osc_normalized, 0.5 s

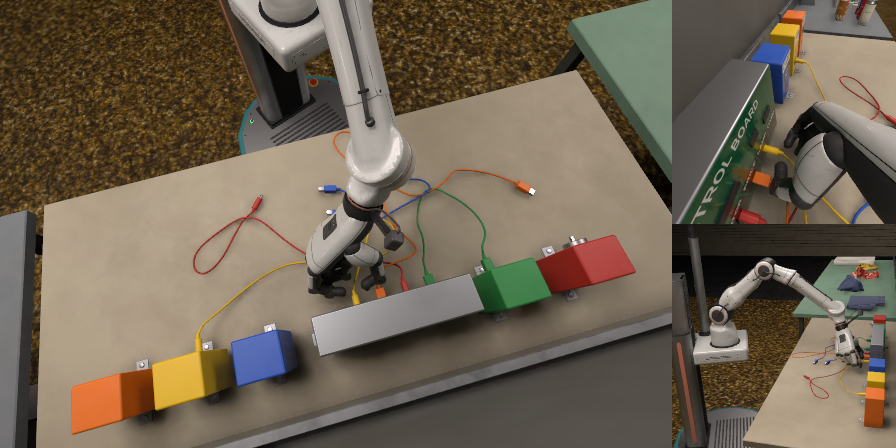R 752 -319 849, 55 2 -84, -40 -88 -28, 16, tips 24 40 155, 24 93 157, 9 62 104, -14 57 92, -31 56 80. Base. Camera 815 -381 1510, -29 16 -94, 60 80 -4

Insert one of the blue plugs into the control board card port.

[-0.061, 0.025, 0.192, -0.005, 0.014, -0.056, 0.79, 0.000, 0.008, 0.001, 0.000, -0.008, -0.004, 0.000, 0.000, 0.000, 0.001, 0.000, 0.009, 0.000, 0.002, 0.020, 0.000, 0.000, 0.000]
